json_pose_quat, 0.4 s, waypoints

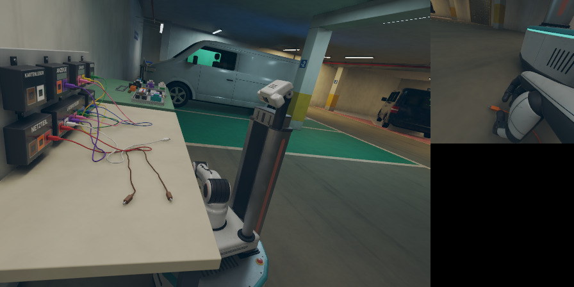R -228 -491 42, -45 -6 -89, -22 97 4, 12, tips 25 44 155, 24 93 157, 9 62 105, -14 57 94, -30 55 85. Base. Camera 639 824 1210, -50 -81 -31, -86 47 18
{"arm": {"position": [-0.228, -0.491, 0.042], "rotation": [0.236, 0.112, -0.965, 0.005], "gripper": 0.012, "thumb": [0.025, 0.044, 0.155], "index": [0.024, 0.093, 0.157], "middle": [0.009, 0.062, 0.105], "ring": [-0.014, 0.057, 0.094], "little": [-0.030, 0.055, 0.085]}, "base": [0.000, 0.000, 0.000]}

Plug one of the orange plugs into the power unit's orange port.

{"arm": {"position": [-0.252, -0.483, 0.007], "rotation": [0.248, 0.114, -0.962, 0.007], "thumb": [0.024, 0.044, 0.155], "index": [0.024, 0.092, 0.156]}}
